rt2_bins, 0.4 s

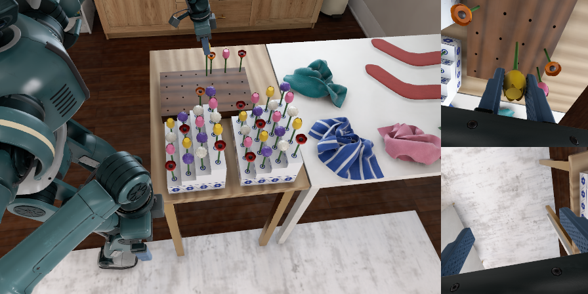R 315 -363 319, 0 0 -100, 0 100 0, 110. L 494 277 239, 15 0 -99, -2 100 -1, 27. Base. Camera 418 -599 945, 9 55 -83, 99 -11 3

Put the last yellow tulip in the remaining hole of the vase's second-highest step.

0 128 128 128 128 128 128 0 80 73 135 128 128 128 212 128 128 128
